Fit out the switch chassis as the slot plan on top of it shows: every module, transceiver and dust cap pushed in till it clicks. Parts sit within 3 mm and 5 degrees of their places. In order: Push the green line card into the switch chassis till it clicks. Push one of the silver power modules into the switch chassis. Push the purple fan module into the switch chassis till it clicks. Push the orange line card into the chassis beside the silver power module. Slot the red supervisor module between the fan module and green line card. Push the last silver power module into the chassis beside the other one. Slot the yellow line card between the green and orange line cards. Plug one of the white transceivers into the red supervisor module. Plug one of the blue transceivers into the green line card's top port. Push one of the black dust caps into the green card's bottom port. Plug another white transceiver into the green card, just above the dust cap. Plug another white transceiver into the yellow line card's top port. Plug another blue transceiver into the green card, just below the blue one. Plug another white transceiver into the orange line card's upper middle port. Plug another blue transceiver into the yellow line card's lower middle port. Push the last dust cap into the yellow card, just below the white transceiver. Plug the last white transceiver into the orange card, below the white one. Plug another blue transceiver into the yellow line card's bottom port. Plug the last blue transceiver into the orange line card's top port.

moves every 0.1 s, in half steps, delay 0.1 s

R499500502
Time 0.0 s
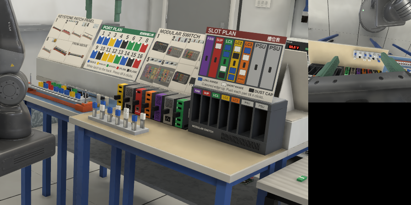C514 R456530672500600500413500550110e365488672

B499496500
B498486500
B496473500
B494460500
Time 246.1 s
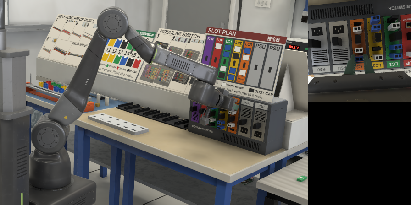C514 R582604682563534570426500567018e468529640

R501500506
R497500501501500498515
R497500501500500500512
R497498501500500500500
hold
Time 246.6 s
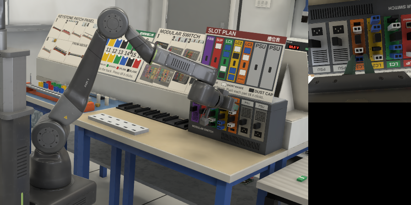C514 R582604682563534570426500567018e467529640

hold
hold
R495500497
R480500479
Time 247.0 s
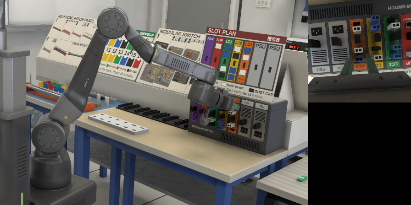C514 R582604683563534570426500567030e467529640

R464496461
R452488450498500503500
R452482450493500507500
R459468460487500513500
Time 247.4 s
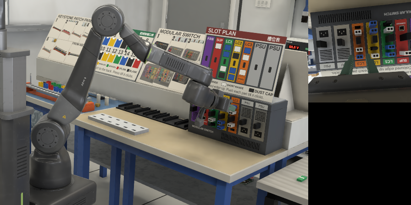C514 R576604676563535569426500567030e462527637

R470454470480500518500
R474440475475500522500
R473434472471500524500
R473436472471500524500
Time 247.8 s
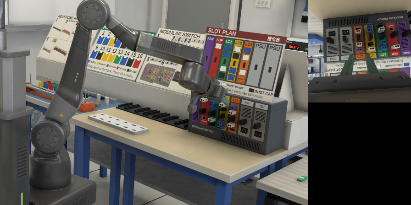C514 R568595668558551564426500567030e450522638

R476444474475500522500
R482458483482500516500
R488472489488500511500
R493484495494500505500
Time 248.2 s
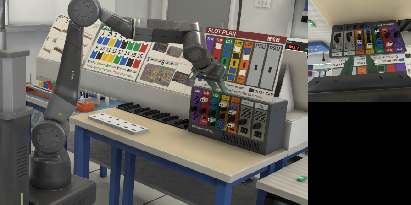C514 R564583662548569554426500567030e444521639

hold
hold
hold
hold
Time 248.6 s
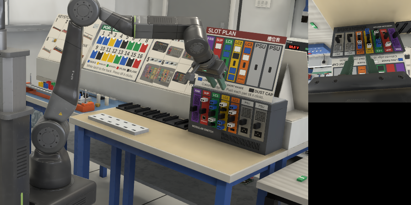C514 R563581662547572552426500567030e444521639

hold
hold
hold
hold
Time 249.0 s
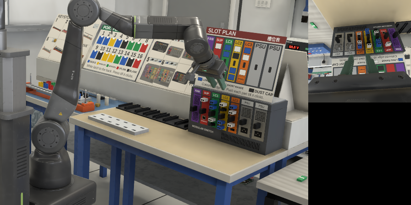C514 R563581662547572552426500567030e444521639

hold
hold
hold
hold
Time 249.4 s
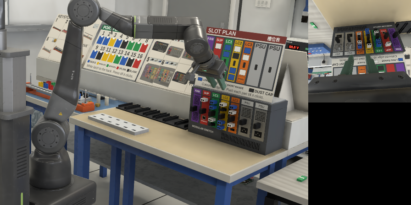C514 R563581662547572552426500567030e444521639

done
